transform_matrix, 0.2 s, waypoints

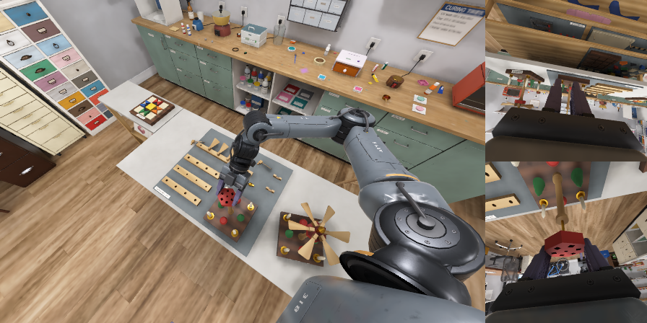R 388 -140 278, -14 60 -79, -97 -24 0, 63. L 214 257 140, 19 -74 -64, 97 25 0, 20. Base. Camera 209 -47 863, 37 -35 -86, -69 -72 0
right matrix: 0.192 -0.971 -0.144 0.388 -0.764 -0.240 0.599 -0.140 -0.616 -0.005 -0.788 0.278; gripper: 0.063
left matrix: -0.161 0.969 0.188 0.214 0.622 0.248 -0.742 0.257 -0.766 -0.002 -0.643 0.140; gripper: 0.020
base: 0.000 0.000 0.000

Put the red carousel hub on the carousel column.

right matrix: 0.185 -0.973 -0.139 0.389 -0.766 -0.232 0.599 -0.140 -0.615 -0.005 -0.788 0.262; gripper: 0.053
left matrix: -0.162 0.969 0.188 0.214 0.626 0.248 -0.739 0.257 -0.763 -0.002 -0.647 0.140
